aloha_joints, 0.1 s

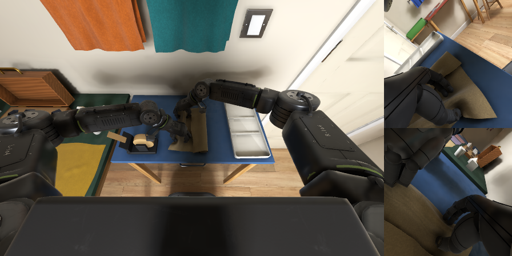R joints 73 19 -93 78 99 -47 -39, 516 46 813, 0 0 -100, 4 100 0, 30, tips 13 19 104, 20 62 105, 5 61 105, -8 33 55, -18 33 49. L joints 67 46 -92 116 84 -47 -28, 384 54 813, 0 1 -100, 4 100 1, 30, tips 13 -18 104, 20 -61 105, 5 -61 105, -8 -34 54, -18 -33 49. Torso joints 681. Base. Head 0 58. Camera 122 1 1336, 53 0 -85, 0 -100 0
[1.175, 0.806, -1.611, 2.025, 1.461, -0.815, -0.486, 0.37, 0.013, -0.018, 0.104, 0.020, -0.061, 0.105, 0.005, -0.061, 0.105, -0.008, -0.034, 0.054, -0.018, -0.033, 0.049, 1.281, 0.338, -1.622, 1.356, 1.725, -0.818, -0.675, 0.37, 0.013, 0.019, 0.104, 0.020, 0.062, 0.105, 0.005, 0.061, 0.105, -0.008, 0.033, 0.055, -0.018, 0.033, 0.049, 0.681, 0.000, 0.000, 0.000, 0.002, 1.013]

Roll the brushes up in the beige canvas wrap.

[1.174, 0.798, -1.613, 2.023, 1.452, -0.815, -0.476, 0.21, 0.014, -0.027, 0.102, 0.019, -0.056, 0.104, 0.005, -0.057, 0.104, -0.008, -0.034, 0.052, -0.017, -0.033, 0.048, 1.294, 0.345, -1.645, 1.360, 1.743, -0.805, -0.681, 0.21, 0.014, 0.026, 0.103, 0.019, 0.057, 0.104, 0.005, 0.056, 0.104, -0.008, 0.033, 0.053, -0.017, 0.033, 0.048, 0.681, 0.000, 0.000, 0.000, 0.003, 1.012]
